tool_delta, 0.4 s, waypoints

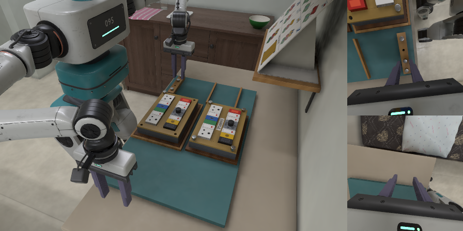R -149 558 349, 0 100 0, -93 0 37, 56. L 23 592 1005, 0 100 1, -93 0 36, 29. Base. Camera 658, 0 64 77, 100 0 0

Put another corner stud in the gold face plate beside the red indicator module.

R500500500 L500500517 B500500500
